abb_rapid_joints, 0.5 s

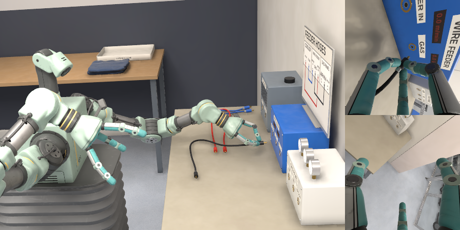R joints 40 103 18 140 -103 97 -88, 325 -351 350, 78 7 -62, 27 -93 23, 142, tips 0 -82 147, 71 41 147, -71 41 147. L joints 49 34 -26 85 -159 70 13, 737 301 70, 83 -18 -53, 56 29 78, 10, tips 0 11 144, 14 -5 145, -13 -5 145. Torso joints 297. Base. Camera 551 -1446 880, -8 93 -36, 100 6 -6
T_ROB_R: MoveAbsJ [40.1,103.3,18.4,139.7,-103.5,97.4,-87.9], vmax, fine, tool0;
T_ROB_R: g_MoveTo 142.1;
T_ROB_R: Set_thumb [0.0,-81.8,146.7];
T_ROB_R: Set_index [70.7,40.8,146.7];
T_ROB_R: Set_middle [-70.7,40.8,146.7];
T_ROB_L: MoveAbsJ [48.6,34.3,-26.1,84.9,-159.4,70.0,13.3], vmax, fine, tool0;
T_ROB_L: g_MoveTo 10.3;
T_ROB_L: Set_thumb [0.0,11.0,143.8];
T_ROB_L: Set_index [13.5,-4.8,145.5];
T_ROB_L: Set_middle [-13.0,-5.4,145.2];
Set_torso [296.7];
Set_base [0.0,0.0,0.0];

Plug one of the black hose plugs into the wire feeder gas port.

T_ROB_L: MoveAbsJ [51.1,33.4,-27.5,81.0,-158.7,69.6,12.7], vmax, fine, tool0;
T_ROB_L: g_MoveTo 0.0;
T_ROB_L: Set_thumb [0.0,6.0,140.8];
T_ROB_L: Set_index [-6.5,0.2,134.4];
T_ROB_L: Set_middle [5.0,0.6,135.2];
Set_base [-0.1,-0.1,0.0];
